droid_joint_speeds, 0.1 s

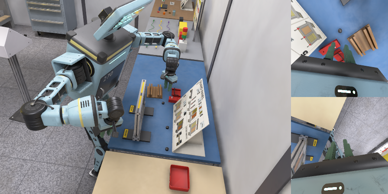R joints 119 79 -97 122 -74 104 74, 319 -384 229, -30 0 -95, -47 -87 14, 24. L joints 96 58 -87 124 81 -88 -50, 389 249 134, -1 0 -100, -90 44 1, 28. Torso joints 466. Base. Camera 775 -950 1043, -33 71 -63, 88 46 6

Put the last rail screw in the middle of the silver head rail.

[0.00, 0.00, 0.00, 0.00, 0.00, 0.00, 0.00, 0.78, -0.17, 0.08, -0.04, -0.38, -0.12, 0.22, 1.21, 0.71, -0.001, 0.000, 0.000, 0.00]
